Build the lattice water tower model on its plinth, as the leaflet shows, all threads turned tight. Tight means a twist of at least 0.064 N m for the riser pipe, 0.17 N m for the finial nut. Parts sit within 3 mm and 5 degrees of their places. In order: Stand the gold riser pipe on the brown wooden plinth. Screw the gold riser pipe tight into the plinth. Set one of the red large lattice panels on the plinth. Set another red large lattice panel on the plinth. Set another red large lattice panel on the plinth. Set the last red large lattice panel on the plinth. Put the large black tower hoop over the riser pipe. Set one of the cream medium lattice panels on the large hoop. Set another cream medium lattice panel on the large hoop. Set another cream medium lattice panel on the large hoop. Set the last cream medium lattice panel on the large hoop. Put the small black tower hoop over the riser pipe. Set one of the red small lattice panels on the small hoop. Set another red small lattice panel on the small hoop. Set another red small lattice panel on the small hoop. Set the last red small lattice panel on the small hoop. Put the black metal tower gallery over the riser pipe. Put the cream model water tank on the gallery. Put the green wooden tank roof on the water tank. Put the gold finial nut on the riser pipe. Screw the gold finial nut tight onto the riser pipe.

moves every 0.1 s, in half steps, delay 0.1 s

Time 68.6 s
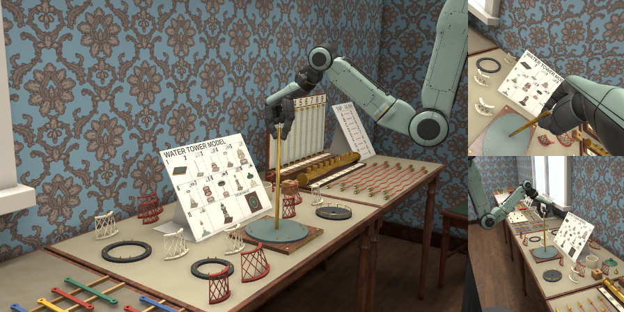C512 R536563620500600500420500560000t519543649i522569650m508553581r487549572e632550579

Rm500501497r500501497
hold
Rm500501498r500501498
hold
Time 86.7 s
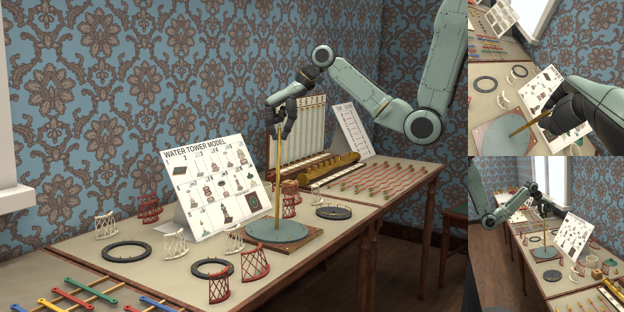C512 R536563620500600500402500519000t519543649i522569651m508554575r486552567e632550582

R500498500500532500500
R500498500501532498500
R500498500501532498500t504510497i502489496
R500498500500532500500t505511497
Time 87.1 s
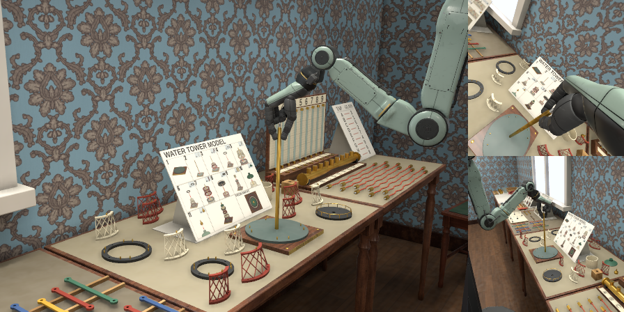C512 R536563620500600499408500540000t517543648i522568651m508554575r487552567e633550580

R500498500500532500500t505512497i501488496
R500498500500532500500i501489496
R500500500500532500500t506513496
R500500497501532498500
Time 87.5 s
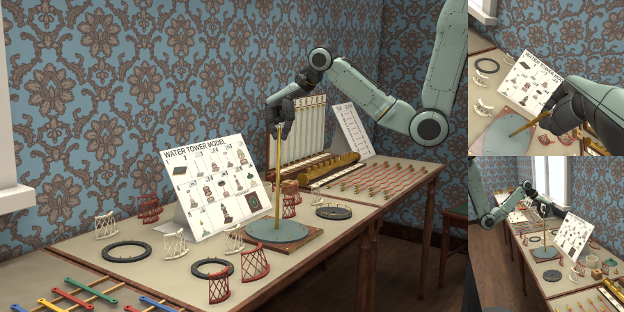C512 R536563620500600499423500564000t517543649i522568650m508554575r487552567e632550579

R500500497501536498500
R500500500500538500500
R500498500500538500500
R498500499501538498500
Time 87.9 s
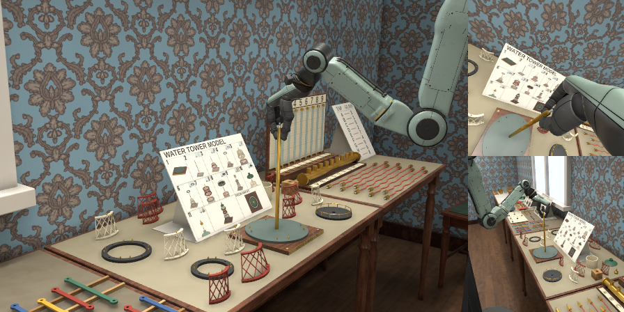C512 R537563620499600500443500582000t516543648i522567650m508554575r487552567e630549579

R497500497501526498500
R497498497500510500500t508512497
hold
hold
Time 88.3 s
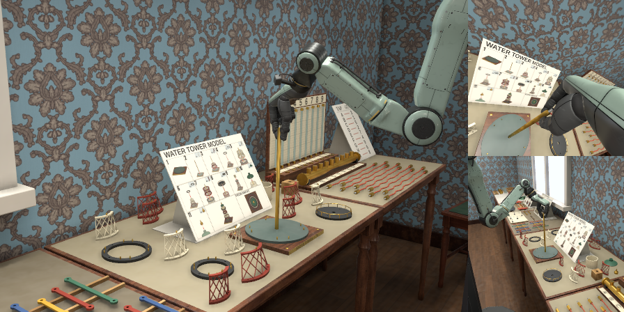C512 R537563620499600501461499592000t516544648i522567650m508554575r487552567e626549579

R498500499500500500500t505508498i501494498
R498500499t501502500i500499500
Rt499499500i500501500
hold
